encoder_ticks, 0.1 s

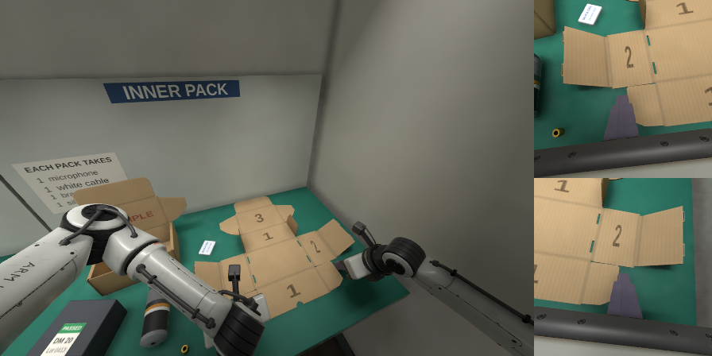R joints 37 44 -52 102 45 -65 18, 538 -184 23, 44 23 -87, 48 -88 1, 0. L joints 75 22 -115 124 41 -96 139, 370 128 22, 44 24 -87, 48 -88 0, 0. Torso joints 399. Base. Camera 159 12 589, 84 11 -53, 13 -99 0
2467,2544,1457,3212,2564,1305,2252,0,2904,2303,742,3455,2513,954,3626,0,399,0,0,2048

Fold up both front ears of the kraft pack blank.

2477,2546,1461,3229,2572,1286,2259,0,2916,2302,760,3466,2530,941,3622,0,399,0,0,2048
